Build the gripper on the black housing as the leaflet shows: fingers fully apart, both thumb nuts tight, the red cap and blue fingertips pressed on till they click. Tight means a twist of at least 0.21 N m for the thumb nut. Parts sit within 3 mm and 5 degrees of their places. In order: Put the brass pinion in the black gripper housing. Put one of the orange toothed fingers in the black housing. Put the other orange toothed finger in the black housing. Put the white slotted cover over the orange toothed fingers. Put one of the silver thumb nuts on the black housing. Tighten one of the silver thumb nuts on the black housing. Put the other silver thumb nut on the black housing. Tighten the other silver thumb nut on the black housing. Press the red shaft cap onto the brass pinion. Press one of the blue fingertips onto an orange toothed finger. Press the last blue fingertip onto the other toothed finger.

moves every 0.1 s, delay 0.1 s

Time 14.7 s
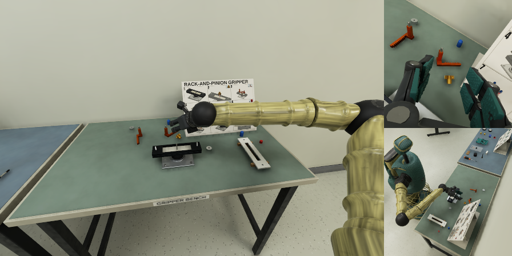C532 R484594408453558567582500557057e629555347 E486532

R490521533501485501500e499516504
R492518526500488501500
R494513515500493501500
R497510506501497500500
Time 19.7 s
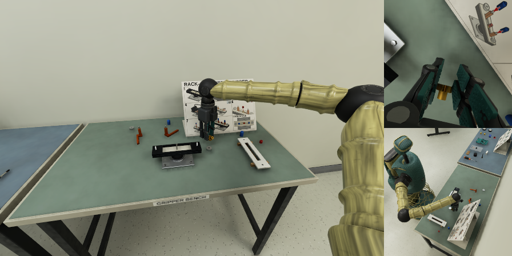C532 R523608409506599491574501567025e620543350 E486532

R527507501489501488500
R520513501492501491500
R511515501495500495500
R504512500
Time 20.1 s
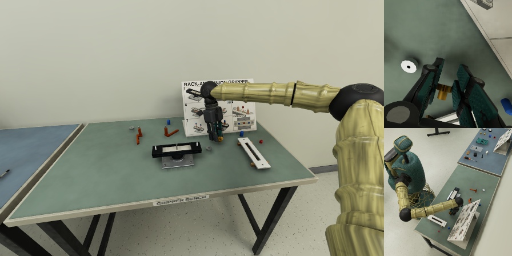C532 R532613410519596478575501566025e617543351 E486532

R500506499500500499500
hold
hold
hold
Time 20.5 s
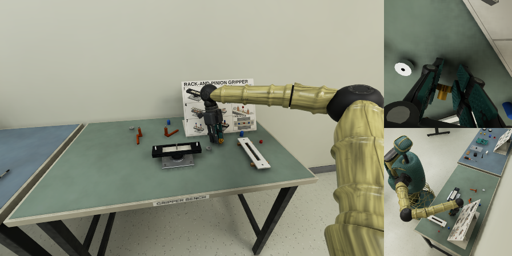C532 R532614410519596478575500566025e617544352 E486532

R500500500
R500501500
R499503500
R499503499
R500503499
R500499500
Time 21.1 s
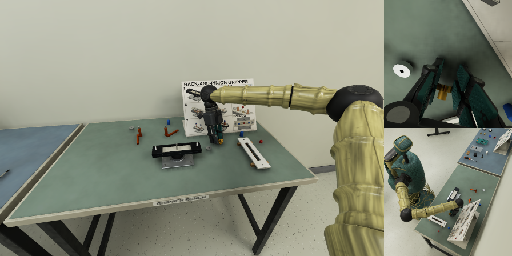C532 R532615410519596478575500566025e617544352 E486532

R500499500
hold
hold
hold
hold
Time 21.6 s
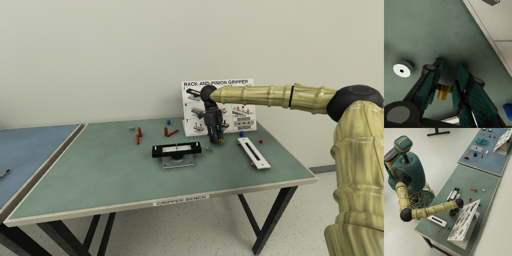C532 R532615410519596478575500566025e617544352 E486532

R500500500500500500517
hold
hold
hold
R500497499
